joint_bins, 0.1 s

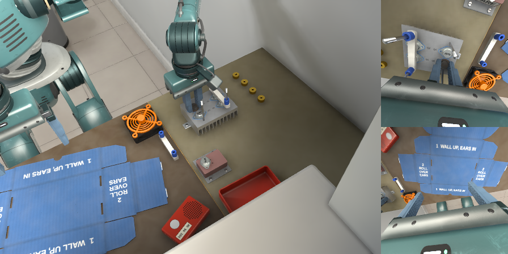R joints 101 13 -84 92 -79 98 -99, 416 13 988, 0 0 -100, 0 -100 0, 110. L joints 52 82 -60 119 82 -86 36, 358 373 830, 1 0 -100, 0 -100 0, 18. Torso joints 315. Base. Camera 872 147 1459, -57 23 -79, 49 86 -10

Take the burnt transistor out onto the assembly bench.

128 128 128 129 128 128 128 255 129 128 129 129 129 126 128 18 128 128 128 128
